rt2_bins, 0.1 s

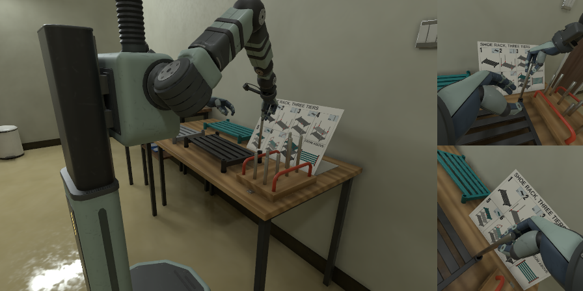R 608 -8 915, -4 20 -98, 98 18 -1, 4, tips 13 26 105, 21 45 106, 5 39 104, -8 35 49. L 502 110 930, 0 -82 -57, -100 0 0, 28, tips 13 -19 104, 20 -59 105, 5 -59 105, -8 -34 55. Base. Camera -214 -678 1147, 60 73 -33, 77 -64 1

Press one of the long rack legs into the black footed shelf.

0 128 127 124 128 128 128 255 128 128 128 128 128 128 128 128 128 128 128 128 128 128 128 128 128 128 167 128 128 128 128 128 128 128 128 128 128 128 128 128 128 128
